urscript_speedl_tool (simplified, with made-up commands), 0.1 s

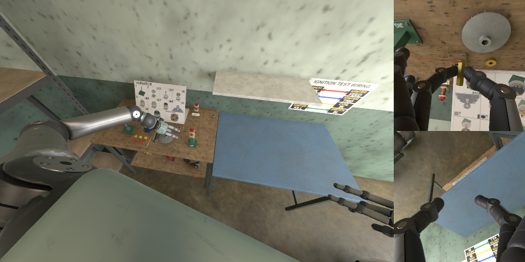R 502 465 33, 0 98 22, -71 -15 68, 46, tips 0 -32 145, 23 103 129, 0 31 147, -23 103 129. L -198 700 541, 23 89 39, -93 8 36, 3, tips 0 14 143, 23 -77 146, 0 -7 146, -23 -77 145. Base. Head 23 52. Camera 1650, 0 79 61, 100 0 0

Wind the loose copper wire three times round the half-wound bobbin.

right: speedl(in_tool([0.000, 0.000, 0.000, 0.00, 0.00, 0.00]), a=5)
right: rq_move(162)
right: set_thumb([0.000, 0.000, 0.000])
right: set_index([0.000, 0.000, 0.000])
right: set_middle([0.000, 0.000, 0.000])
right: set_ring([0.000, 0.000, 0.000])
left: speedl(in_tool([0.006, 0.000, 0.008, 0.00, 0.00, 0.00]), a=5)
left: rq_move(255)
left: set_thumb([0.000, 0.124, 0.084])
left: set_index([0.000, 0.000, 0.000])
left: set_middle([0.000, -0.148, 0.239])
left: set_ring([0.000, 0.000, 0.000])
set_base([0.000, 0.000, 0.00])
set_head([0.00, 0.00])
